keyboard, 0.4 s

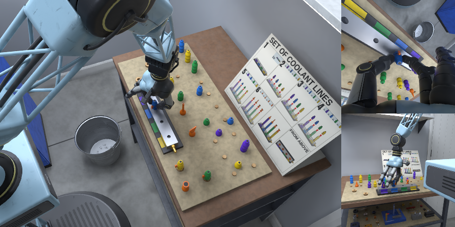R -59 875 637, -12 99 7, -85 -14 51, 15, tips 0 -20 175, 30 103 173, 0 18 177, -30 104 173. Base. Camera 957, 0 83 56, 100 0 0

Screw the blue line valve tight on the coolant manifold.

> a2 s1 e46 x14 index 0 -1 0
